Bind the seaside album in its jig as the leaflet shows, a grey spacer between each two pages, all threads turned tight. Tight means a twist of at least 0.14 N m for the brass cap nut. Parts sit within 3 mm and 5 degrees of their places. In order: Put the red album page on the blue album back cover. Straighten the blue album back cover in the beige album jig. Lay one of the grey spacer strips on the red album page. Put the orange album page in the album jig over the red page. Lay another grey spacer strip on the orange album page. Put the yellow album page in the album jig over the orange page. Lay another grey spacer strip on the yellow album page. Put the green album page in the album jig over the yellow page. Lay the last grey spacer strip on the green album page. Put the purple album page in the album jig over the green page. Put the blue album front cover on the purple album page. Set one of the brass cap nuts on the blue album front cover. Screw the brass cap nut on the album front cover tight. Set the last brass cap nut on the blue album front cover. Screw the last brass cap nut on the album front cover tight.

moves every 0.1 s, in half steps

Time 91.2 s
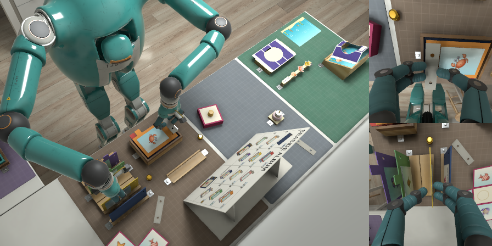C559 R455767341509599514567504426012t500485645i512514647m488514647e384717368 L497781413499600499424499434017t500519630i512485631m488485631e538716475

R500528500e496506500 L503514499
R500518500
L499504502
hold
R500500500 Li500507496m500507496
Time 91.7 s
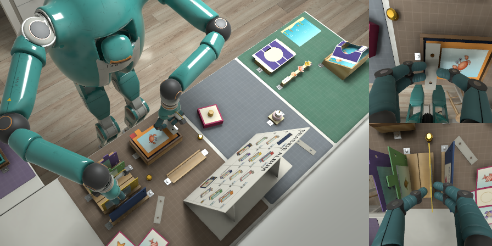C559 R455771341510599514567504426012t500485645i512514647m488514647e383718368 L497783413499600499424499435017t500519630i512485631m488485631e538717475

Rt500504500i500496500m500495500
Ri500495500m500494500 L500504500
Rt500504500i500495500m500494500 L502508501
Rt500504500i500495500m500494500 L500512500
Rt500504500i500495500m500495500 L500512500
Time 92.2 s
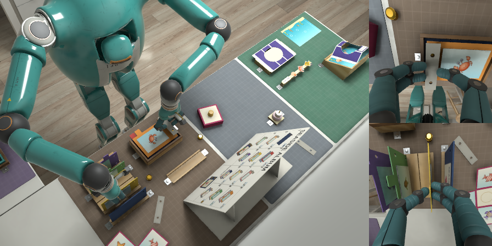C559 R455771341510599514567504425002t500490645i512509647m488508647e383718368 L497784413499600499424499434017t500520631i512485631m488485631e538718475

Rt500504501i500495500 L500512500
Rt500505498i500496498m500495498 L500512500
Rt500515492i500489494m500487493 L498512499
Rt500523485i500482490m500480489 L498512499
Rt500525484i500481489m500479488 L500508500
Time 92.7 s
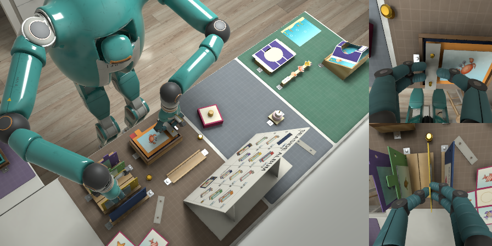C559 R455771341510599514567504426000t500492645i512506646m488506647e383718368 L497787413499600499424499434017t500519631i512485631m488485631e538720475

Rt500525484i500480489m500478488
Ri500480490
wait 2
L502502501
L503498499i500506498m500506497
hold
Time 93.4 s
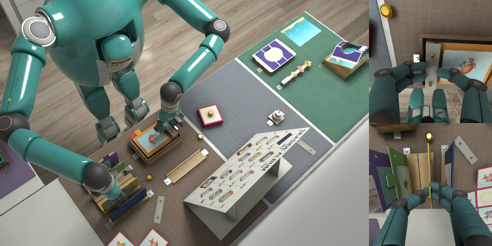C559 R455772341510599514567504426000t500493645i512506646m488506647e383718368 L497787413499600499424499434017t500520631i512485630m488485631e538720475

hold
L500502500
L500506500
hold
hold
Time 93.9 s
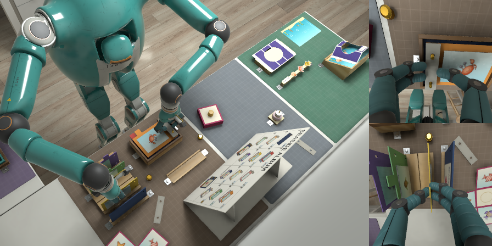C559 R455771341510599514567504426000t500493645i512506646m488506647e383718368 L497788413499600499424499435017t500520631i512485631m488485631e538720475

hold
R500478500 L500510500t500496498i500503499m500503499
R502456501 L500516500t500500499i500501500m500501500
R505434504497500497500 L499516502t500502500i500498500m500498500
R506428511493500495500 L499510502t500503500i500497500m500497500
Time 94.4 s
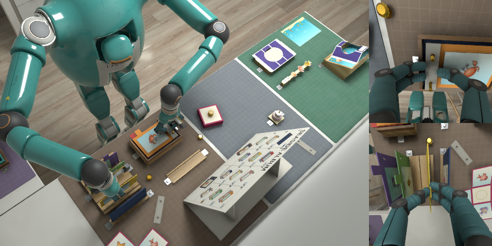C559 R456763341511599513567502425000t500493644i512506646m488505647e383714368 L497790413499600499424499435018t500520630i512485631m488485631e537721475

R514442530486500487500 L500506500t500505500i500494500m500494500
R520468550476500479500 Lt500503500i500494500m500494500
R522490561473500476500
R522500561472500475500 L500498500t500501500
R524506562472500475500 L500482500
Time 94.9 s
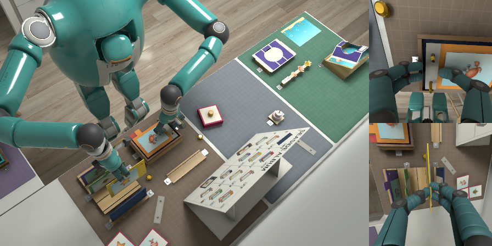C559 R461755353528596492564475428000t500493644i512506646m488505647e371712369 L497791413499600499424499435028t500523630i512478631m488478631e537722475

R524508562472500475500 L502464501
R524506560472500475500 L506452502494500498500
R524508560472500475500 L508452506488500497500
R523510558472498475500 L515456506480500496500t500499500
R525514554472498475500 L519462510473500493500e533472545
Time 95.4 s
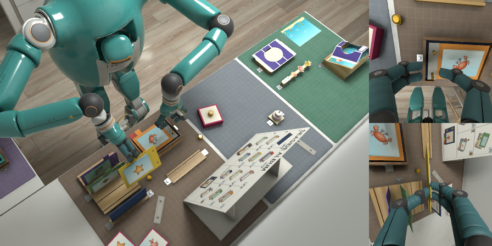C559 R468756369549581468555443439000t500493644i512506646m488505647e366717370 L499780413501600491424495435028t500524630i512478631m488478631e542715480

R525518550472500473500 L523462512467500490500
R524520545472500473500 L524462515465500490500
R521524544472500475500e519566510 L522466514467500490500
R519528543470500474500e519574517 L521466511469500491500
R515530546470500472500 L518470510473498493500
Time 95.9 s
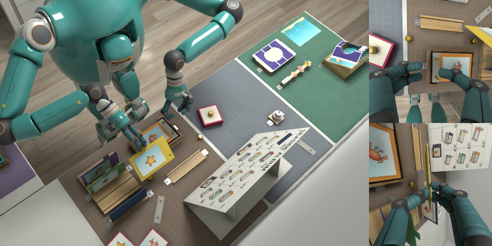C559 R474762381566556450538418457000t500493644i512506646m488505647e370733373 L506769416510592461423482438028t500523630i512478631m488478631e550710494

R509532550470500472500 L514478508479500493500
R502532557470500474500 L508488506488500497500
R497532564470500474500 L504496502
R493532569470500472500e497584558 L500500500500500500500
R489532571470500472500t500524486i500479489e494576560
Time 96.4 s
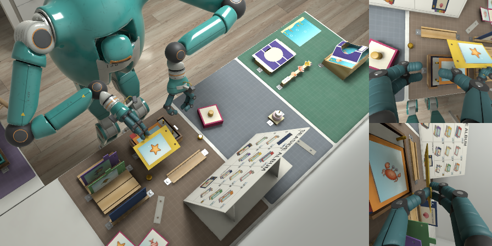C559 R474770397576524439515403480000t500493644i512506647m488505647e371758386 L508766417513587452423478440028t500523630i512478631m488478631e552710499

R486530574472500473500e493570562
R487530573473500476500e497562559
R490524559474500478500
R495518542479498482500
R500510522489498489500
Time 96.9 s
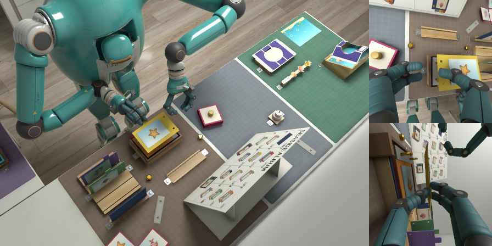C559 R471776414578494437495400503000t500493644i512506647m488505647e371772400 L508766417513587452423478440028t500523630i512478631m488478631e552710499

hold
R500500500
hold
hold
R498508499496500498500
R499516497494502498500
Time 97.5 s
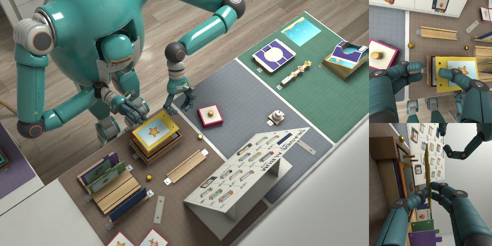C559 R471778415578490438492400506000t500493644i512506647m488505647e371773401 L508766417513587452423478440028t500523630i512478631m488478631e552710499

R497520497494502498500
R497520497495500496500
R496520498493500495500
R498518499493502497500
R499510497
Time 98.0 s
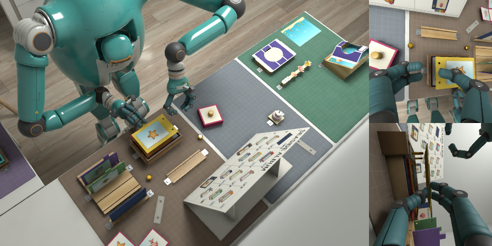C559 R471783414576485437489401511000t500493644i512506647m488505647e370774403 L508766417513587452423478440028t500523630i512478631m488478631e552710499

hold
R500500500
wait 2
R502504501
R503508499
R503510499
